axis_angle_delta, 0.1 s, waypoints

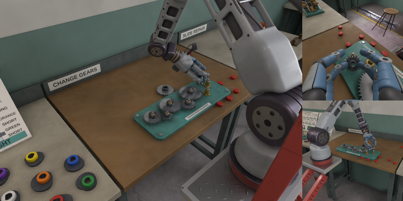R 677 -248 79, -45 -66 -60, -82 57 0, 35, tips 19 -26 146, 18 26 147, -18 20 146, -18 -19 146. Base. Camera 169 477 608, 60 -50 -62, -64 -76 0

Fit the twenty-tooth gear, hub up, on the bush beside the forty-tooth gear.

position: 0.3 -0.1 -0.2; rotation: 0.70 -0.53 -0.48 16.1; gripper: 3.5; thumb: 0.0 0.0 0.0; index: 0.0 0.0 0.0; middle: 0.0 -2.4 -1.0; ring: 0.0 2.5 -1.0
base: 0.0 0.0 0.0
